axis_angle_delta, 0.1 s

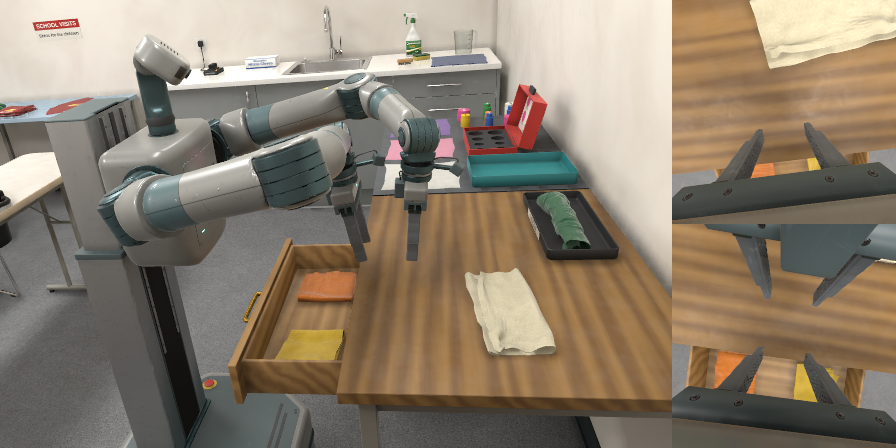R 503 -63 912, 17 3 -98, -1 -100 -3, 75. L 616 -62 912, -8 3 -100, -1 -100 -3, 75. Base. Camera 643 -1184 1497, -16 89 -42, 99 13 -9

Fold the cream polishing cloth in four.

right position: 0.0 0.0 0.0; rotation: 0.44 0.90 0.02 0.1
left position: 0.0 0.0 0.0; rotation: 0.60 0.80 0.05 0.1
base: 4.6 -3.3 -0.1
